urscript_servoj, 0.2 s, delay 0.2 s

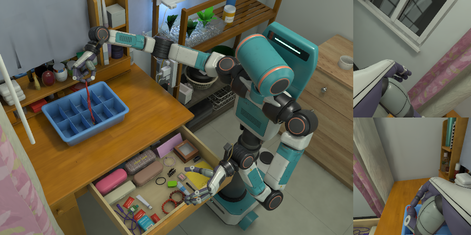R joints 70 74 -32 68 104 -70 21, 596 -510 1040, 22 68 -70, 95 -30 0, 0, tips 18 38 104, 19 54 103, 7 33 71, -8 29 65, -17 31 57. L joints 32 13 -18 138 -2 -82 103, 562 89 996, 70 -67 -26, -68 -73 4, 93, tips 15 10 122, 21 -103 119, 4 -105 123, -13 -106 119, -28 -102 98. Torso joints 273. Camera 1036 445 1994, -48 -46 -75, -75 66 8
servoj([1.2266, 1.2863, -0.5507, 1.1919, 1.8213, -1.2262, 0.3694]) # right
rq_move(255) # right
set_thumb([0.018, 0.038, 0.104]) # right
set_index([0.019, 0.054, 0.103]) # right
set_middle([0.007, 0.033, 0.071]) # right
set_ring([-0.008, 0.029, 0.065]) # right
set_little([-0.017, 0.031, 0.057]) # right
servoj([0.5511, 0.2215, -0.3186, 2.4113, -0.0422, -1.4272, 1.7904]) # left
rq_move(0) # left
set_thumb([0.015, 0.010, 0.122]) # left
set_index([0.021, -0.103, 0.119]) # left
set_middle([0.004, -0.105, 0.123]) # left
set_ring([-0.013, -0.106, 0.119]) # left
set_little([-0.028, -0.102, 0.098]) # left
set_torso([0.273])

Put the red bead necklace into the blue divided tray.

servoj([1.0746, 1.3265, -0.5707, 1.2711, 1.8009, -1.1034, 0.3230]) # right
set_thumb([0.018, 0.044, 0.101]) # right
set_index([0.021, 0.049, 0.100]) # right
set_ring([-0.008, 0.029, 0.063]) # right
set_little([-0.016, 0.031, 0.058]) # right
servoj([0.5497, 0.2223, -0.3175, 2.4104, -0.0399, -1.4240, 1.7898]) # left
